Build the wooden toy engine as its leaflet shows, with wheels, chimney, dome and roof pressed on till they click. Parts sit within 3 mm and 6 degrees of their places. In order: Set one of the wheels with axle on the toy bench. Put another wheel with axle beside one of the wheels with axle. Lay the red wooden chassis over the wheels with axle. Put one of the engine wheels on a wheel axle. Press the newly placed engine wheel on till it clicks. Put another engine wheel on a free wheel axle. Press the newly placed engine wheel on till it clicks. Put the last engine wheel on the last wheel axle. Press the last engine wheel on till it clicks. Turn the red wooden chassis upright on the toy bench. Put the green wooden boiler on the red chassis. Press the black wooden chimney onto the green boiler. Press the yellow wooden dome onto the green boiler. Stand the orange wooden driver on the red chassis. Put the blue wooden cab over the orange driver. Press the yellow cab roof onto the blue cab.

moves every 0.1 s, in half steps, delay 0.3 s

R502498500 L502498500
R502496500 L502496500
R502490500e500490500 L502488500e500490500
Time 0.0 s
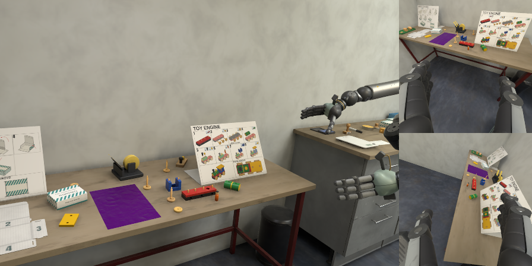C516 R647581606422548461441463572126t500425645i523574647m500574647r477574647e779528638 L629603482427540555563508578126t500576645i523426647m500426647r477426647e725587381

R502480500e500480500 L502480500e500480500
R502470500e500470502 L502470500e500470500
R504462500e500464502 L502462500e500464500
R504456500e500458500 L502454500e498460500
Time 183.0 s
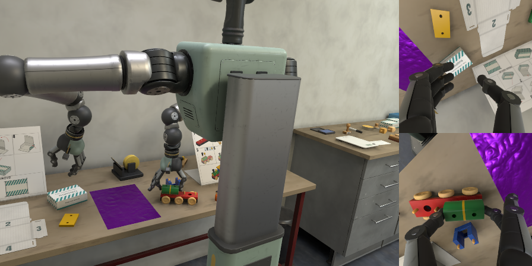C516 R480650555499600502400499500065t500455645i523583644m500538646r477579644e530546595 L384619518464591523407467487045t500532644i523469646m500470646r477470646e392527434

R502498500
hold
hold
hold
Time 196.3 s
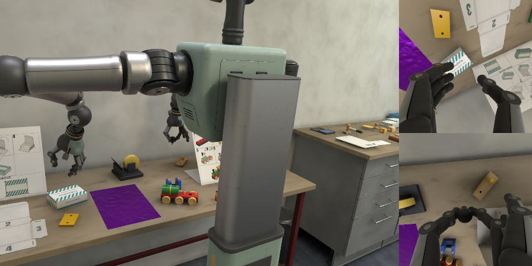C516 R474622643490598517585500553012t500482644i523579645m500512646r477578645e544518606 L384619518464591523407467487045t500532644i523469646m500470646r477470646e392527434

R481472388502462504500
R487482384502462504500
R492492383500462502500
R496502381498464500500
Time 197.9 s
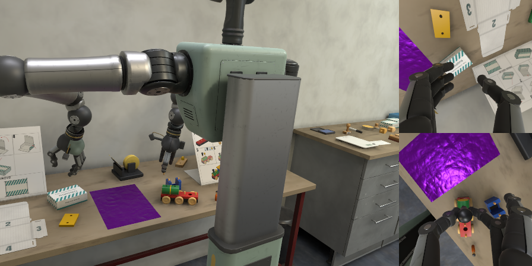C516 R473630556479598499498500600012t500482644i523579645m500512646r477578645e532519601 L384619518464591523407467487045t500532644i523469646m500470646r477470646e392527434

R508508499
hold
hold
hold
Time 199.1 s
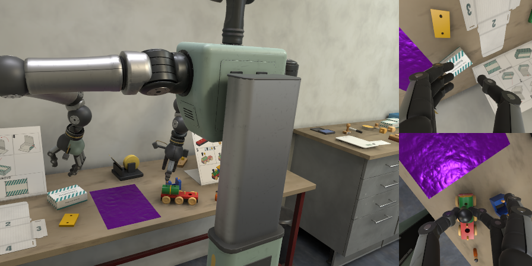C516 R477637555479598499497500600012t500482644i523579645m500512646r477578645e532524601 L384619518464591523407467487045t500532644i523469646m500470646r477470646e392527434

R498502498510500499500
R498504498510500499500
R498506500508500499500
R500506500506500499500
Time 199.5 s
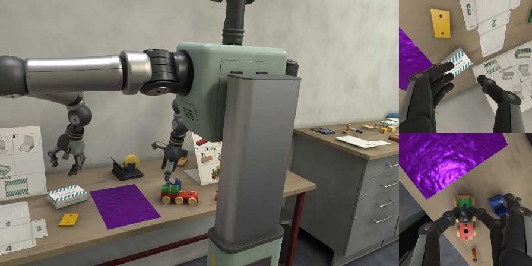C516 R476637555480598503497496600012t500482644i523579645m500512646r477578645e530524599 L384619518464591523407467487045t500532644i523469646m500470646r477470646e392527434

R504504498
hold
hold
hold
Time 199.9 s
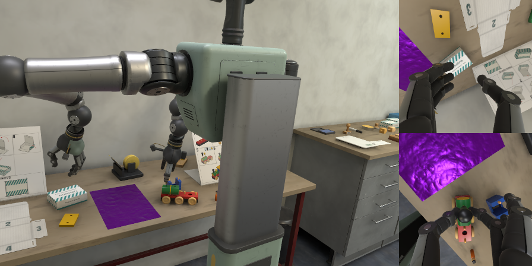C516 R476639555481598509497490599012t500482644i523579645m500512646r477578645e525524596 L384619518464591523407467487045t500532644i523469646m500470646r477470646e392527434

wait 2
R502500500
R502504500498500500500
R504508500498500498500
R504508500
R504506498
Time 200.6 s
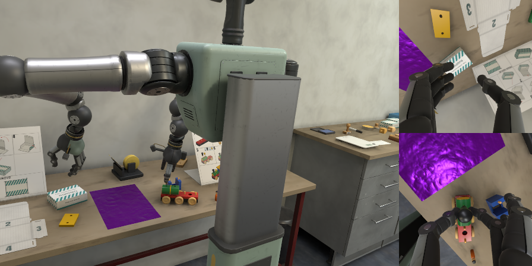C516 R476639555481598509497490599012t500482644i523579645m500512646r477578645e525524596 L384619518464591523407467487045t500532644i523469646m500470646r477470646e392527434

R504506498
R504504498
R502504500
R502506500
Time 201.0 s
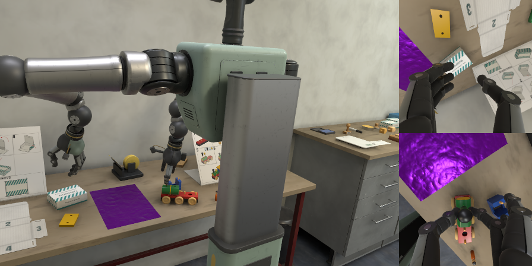C516 R476641555482598508497491600012t500482644i523579645m500512646r477578645e525526596 L384619518464591523407467487045t500532644i523469646m500470646r477470646e392527434

R504508498
R502508498
R502506500
R502506500
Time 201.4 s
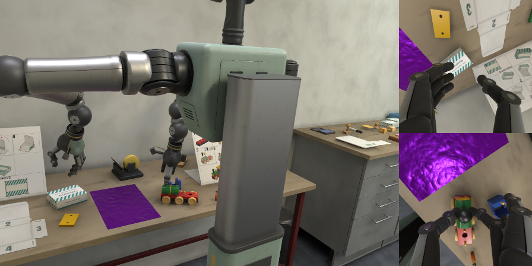C516 R476642555482598508497491600012t500482644i523579645m500512646r477578645e525527596 L384619518464591523407467487045t500532644i523469646m500470646r477470646e392527434

R502504500
R502504498
R502498498
hold
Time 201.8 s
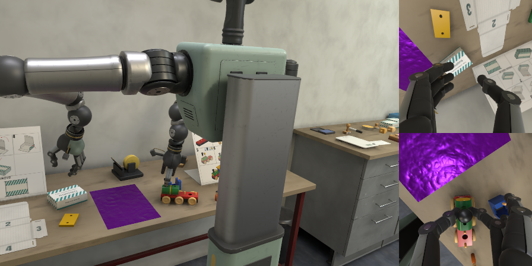C516 R476644555482598508497491600011t500483644i523579645m500512646r477578645e525528596 L384619518464591523407467487045t500532644i523469646m500470646r477470646e392527434

hold
hold
hold
hold
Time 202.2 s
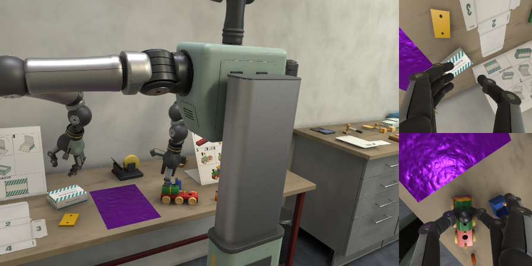C516 R476644555482598508497491600011t500483644i523579645m500512646r477578645e525528596 L384619518464591523407467487045t500532644i523469646m500470646r477470646e392527434

Rt500511496i500502499m500486494r500503499
Rt500519492i500503498m500474487r500504498
R504500500t500524488i500502499m500466480r500502499
R504502500i500499500r500499500
R502504500i500498501m500466480r500498501
R502504498i500497501r500498501
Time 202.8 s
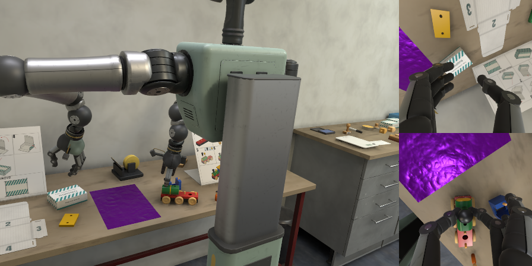C516 R476644555482598508497491600009t500484644i523581644m500511646r477581644e525528596 L384619518464591523407467487045t500532644i523469646m500470646r477470646e392527434

R504506498r500498501
R504508500
R504510500
R504512500
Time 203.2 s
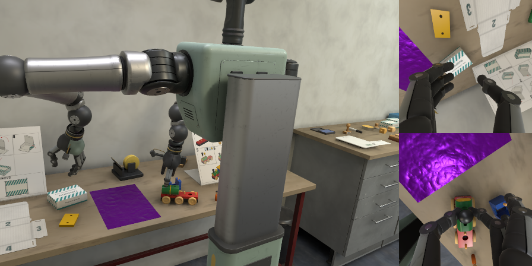C516 R476645555482598508497491600008t500485643i523579645m500511646r477579644e525529596 L384618518464591523407467487045t500532644i523469646m500470646r477470646e392527434

R504514500
R506514501
R506516501
R506518501t500521490m500464478
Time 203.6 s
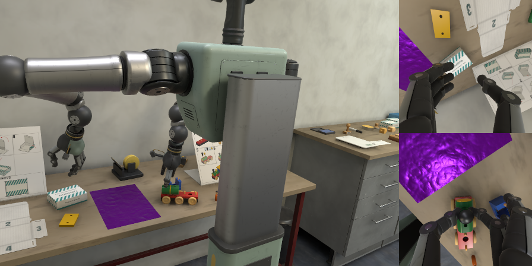C516 R476645555482598508497491600008t500486643i523578645m500512646r477578645e525529596 L384618518464591523407467487045t500532644i523469646m500470646r477470646e392527434

R504498500500500500500
hold
hold
hold
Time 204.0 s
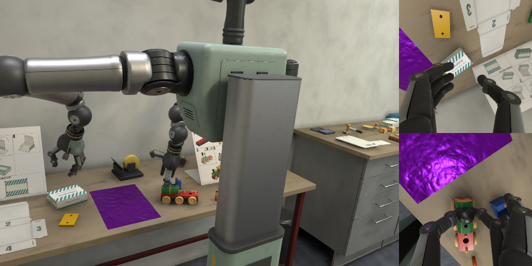C516 R476645555481598508497491600008t500486642i523578645m500512646r477578645e525529595 L384619518464591523407467487045t500532644i523469646m500470646r477470646e391527434

R504502500
hold
R502498500
hold
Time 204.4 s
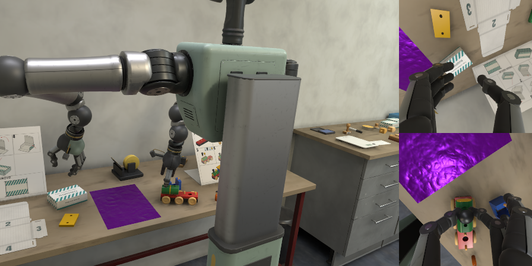C516 R476645555481598508497491600008t500485643i523578645m500512646r477578645e525529596 L384618518464591523407467487045t500532644i523469646m500470646r477470646e392527434

hold
hold
Rt500521490m500466479
Rt500510496m500482492
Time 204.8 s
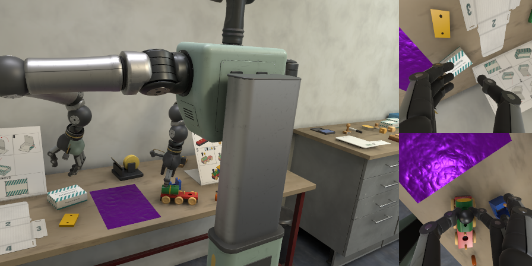C516 R476645555482598508497491600008t500485643i523578645m500512646r477578645e525529596 L384619518464591523407467487045t500532644i523469646m500470646r477470646e392527434

Rt500499500m500499500
Rm500501500
hold
Rt500499500
Rm500501500
R502500498t500494500i500503499m500505499r500503499
Rt500488501i500512494m500513500r500512493
Rt500488501i500514492m500511500r500516491
Rt500493501i500514492r500516490
